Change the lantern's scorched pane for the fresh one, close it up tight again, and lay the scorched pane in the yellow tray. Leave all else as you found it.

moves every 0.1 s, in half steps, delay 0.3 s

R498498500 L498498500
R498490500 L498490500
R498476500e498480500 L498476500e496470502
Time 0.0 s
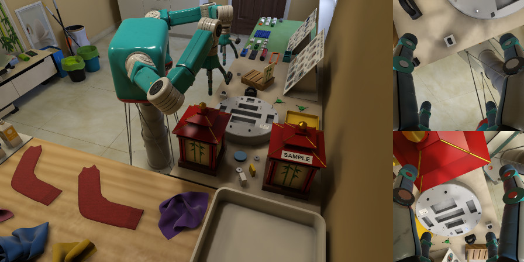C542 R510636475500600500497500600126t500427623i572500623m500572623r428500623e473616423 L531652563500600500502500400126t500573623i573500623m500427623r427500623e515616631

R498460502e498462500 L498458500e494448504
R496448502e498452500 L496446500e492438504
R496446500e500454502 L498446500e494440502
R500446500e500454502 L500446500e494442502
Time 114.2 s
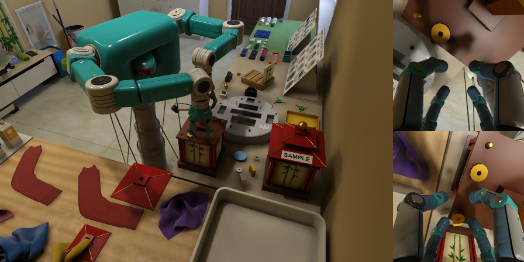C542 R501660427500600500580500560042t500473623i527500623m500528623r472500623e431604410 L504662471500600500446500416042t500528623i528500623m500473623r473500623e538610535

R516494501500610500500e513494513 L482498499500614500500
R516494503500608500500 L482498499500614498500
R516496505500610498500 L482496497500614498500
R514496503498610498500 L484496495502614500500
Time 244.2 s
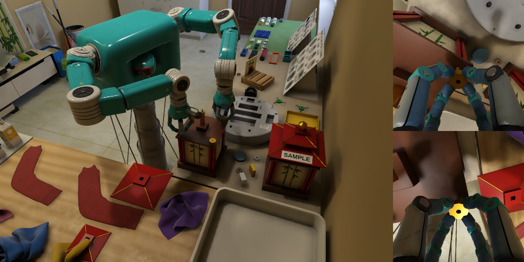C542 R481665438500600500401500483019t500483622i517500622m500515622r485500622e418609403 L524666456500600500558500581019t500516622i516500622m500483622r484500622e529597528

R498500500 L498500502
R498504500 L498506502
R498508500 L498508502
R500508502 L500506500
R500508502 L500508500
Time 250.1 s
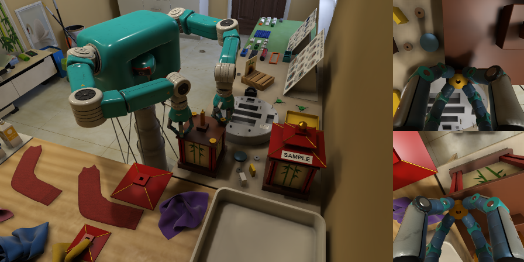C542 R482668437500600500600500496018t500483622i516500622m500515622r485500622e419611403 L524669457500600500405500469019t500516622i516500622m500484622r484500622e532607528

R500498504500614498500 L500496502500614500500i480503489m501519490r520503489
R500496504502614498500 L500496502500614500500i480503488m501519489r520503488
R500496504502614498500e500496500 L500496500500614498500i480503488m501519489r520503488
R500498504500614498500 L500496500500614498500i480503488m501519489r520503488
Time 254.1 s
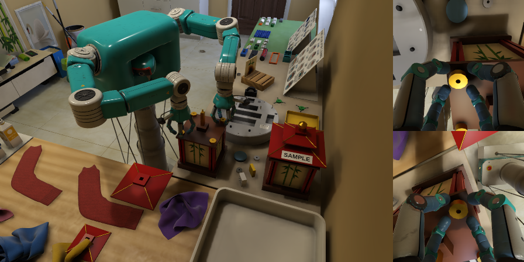C542 R482668438500600500487500599036t500476623i525500623m500525623r475500623e419612403 L524669457500600499545499411037t500525623i524500623m500475623r475500623e532605528

R498498502500382500500 L498496502498382500500
R498496502498386500500e500494500 L498496500498384500500
R500496502498384500500 L500498502498384502500
R500496502500394500500 L498498502500384502500
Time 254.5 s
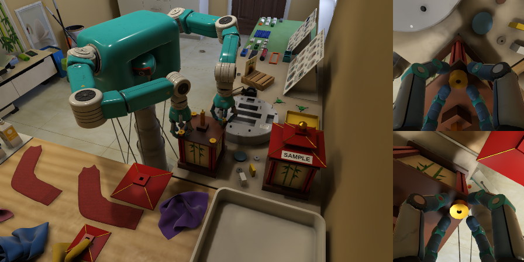C542 R482668438500600500415500553036t500476623i525500623m500525623r475500623e419612403 L524669457500600500597500477037t500525623i524500623m500475623r475500623e531604528

R498498502500438500500 L498496502500384500500
R498498500500480500500 L498496500500396500500
L498496502500436500500
hold
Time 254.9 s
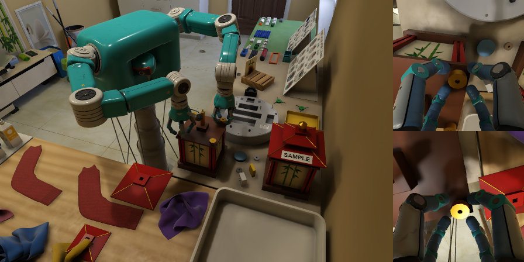C542 R482668438500600500403500478036t500476623i525500623m500525623r475500623e419612403 L524669457500600500580500560037t500525623i524500623m500475623r475500623e531602528

hold
Ri499500500 Lt500499500m500502500r501500500
Rt500505500i495500500m500491500r509500500 L500498502498502500500t500491500i492500500m500506500r509500500
Rm500490500r510500500 L500498502498506500500t500490500i491500500r508500500
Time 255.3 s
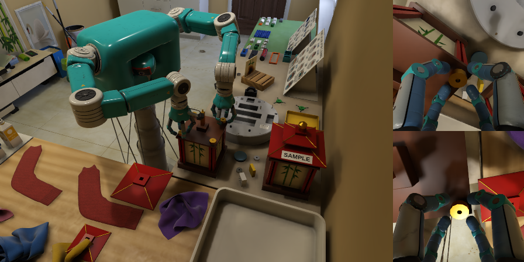C542 R482668438500600500403500474036t500476623i525500623m500525623r475500623e419612403 L524669457500600500551500586037t500525623i524500623m500475623r475500623e530601528

R498496502500502500500i495500500m500495500r505500500 L500496502500508500500t500495500i496500500m500506500r505500500
R498496502500506500500t500505500i494500500m500495500r505500500 L498496500500516500500t500496500i495500500m500506500r505500500
R500496500500508500500t500505500i494500500m500500499 L498498500500554500500t500497499i495500498m500505498r505500498
R500498502500516500500t500501500i498500499m500497499r502500500 L498498502502594500500t500493497i489500495m500510495r511500495
R500498502500554498500t500504497i491500495m500489495r509500495 L500498502502610498500t500490494i485500492m500514492r515500492
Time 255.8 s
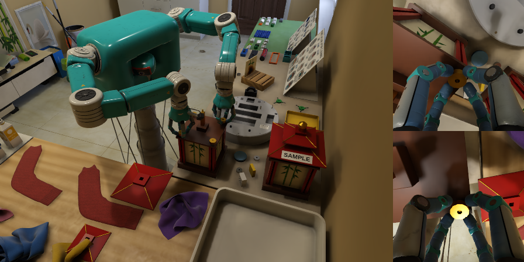C542 R482668438500600500403500475025t500480623i521500623m500519624r482500623e419612403 L524669457500600500554500584023t500517623i518500623m500480624r482500623e531601528

R498498502500592498500t500509494i483500490m500481490r517500490 L500498500500614498500t500490494i485500492m500515492r515500492
R498496502500610500500i485500492m500483491r515500491e500496500 L498496502500616500500
R500496502500616500500t500508496i485500492m500484492 L500496502500616500500
R498494502500616500500r515500492 L500496502500616500500i486500493
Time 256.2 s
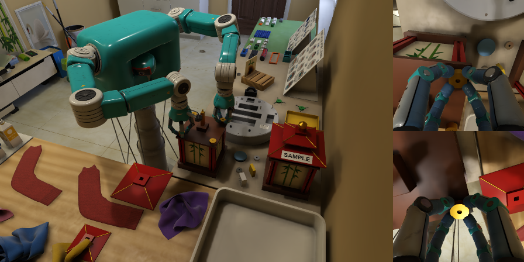C542 R482668438500600500400500495021t500483623i518500623m500518623r484500623e419612403 L524669457500600500592500540019t500516623i517500623m500483623r484500623e531602528

R498494502500616498500t500509496i484500491m500483491r516500492 L498496502500616498500m500514493
R498496502500616500500t500511495i482500490m500481490r518500490e500494500 L498496502500614498500t500490495i485500492m500515492r515500492
R498494502500616500500t500511494i480500489m500480489r519500489 L498496502500616498500t500488494i483500491m500517491r517500491
R498494502500614500500t500512494r520500489 L500496502500616500500t500491495i486500493m500513493r514500493
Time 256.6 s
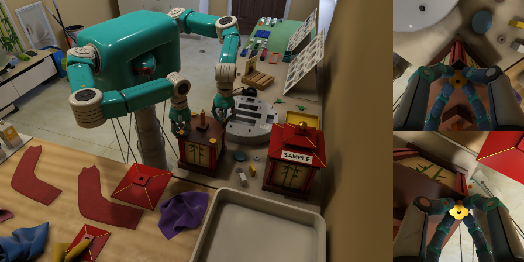C542 R482668438500600500430500572019t500484622i517500622m500516622r485500622e419612403 L524669457500600500590500456019t500515622i516500622m500483623r484500622e531604528

R498496502500616498500t500512493m500479488r520500488 L500496502502616500500
R498494502500616500500 L500496502500616498500t500489495i484500492m500516492r516500492
R498494504500616500500 L500496502500616498500t500487493i482500490m500518490r518500489
R498494504500616500500e500496500 L500496502500616500500t500486493i480500489m500520489r520500488
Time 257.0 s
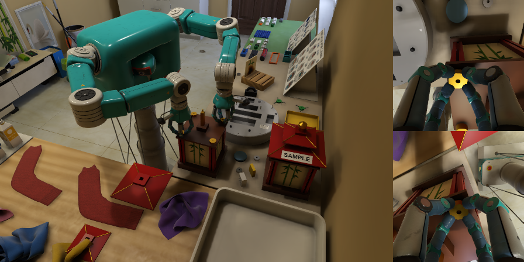C542 R482668438500600500509500600018t500484622i516500622m500516622r485500622e419612403 L524669456500600500524500403019t500515622i516500622m500483622r484500622e532606528

R498494502500616498500 L500496502500616500500
R500496502500616498500 L500496502500616498500
R500494502500618500500 L500496502500616498500t500486492
R500494502500616500500e500498500 L500496502502616500500
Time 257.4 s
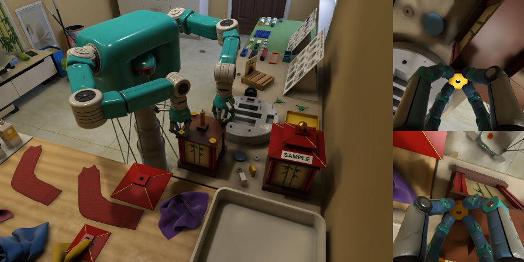C542 R481668438500600500582500557018t500485622i516500622m500516622r485500622e419612403 L524669457500600500442500419019t500515622i516500622m500483622r484500622e532607528

R500494502500616498500 L500496502502616500500
R500496502500614498500e500498500 L500496502500614498500
R500496502502616500500 L498496502500616500500t500488494i483500491m500516491r517500491
R500494502500616500500 L500496500500616500500t500490495i485500493m500514493r514500493
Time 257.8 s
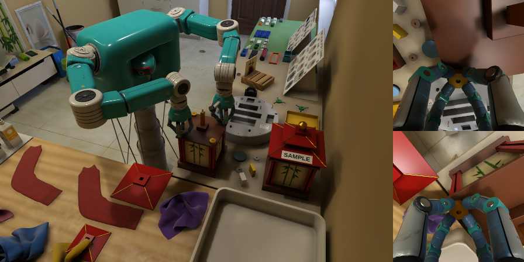C542 R481668438500600500597500474018t500484622i516500622m500516622r485500622e419612403 L524669457500600500400500492018t500515622i516500622m500484622r484500622e532608529

R500494502500616498500e500496500 L500496500500616500500t500491495i486500493m500513493
R500496502500616498500 L500496502500616498500t500490494i485501492m500514493
R500496502500616498500 L500496502500608498500t500488494i483501491m500516492r517501491
R500494502500616500500 L500496500500568500500t500489495i485501492m500514493r515501492
